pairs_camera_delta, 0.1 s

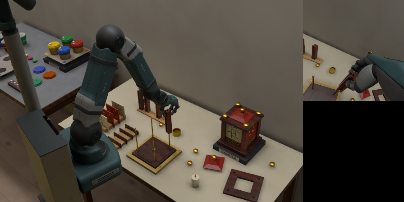R 76 56 1790, -5 70 71, 85 -34 41, 20, tips 15 30 124, 24 64 125, 6 65 125. Base. Camera 1361, -7 -81 -59

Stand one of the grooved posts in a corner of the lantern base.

position x=+5 y=+33 z=+25 rotation rx=-3.0 ry=-2.4 rz=-4.5 grip=-15 thumb thumb_x=+0 thumb_y=+3 thumb_z=-1 index index_x=+0 index_y=-2 index_z=+0 middle middle_x=+0 middle_y=-2 middle_z=+0
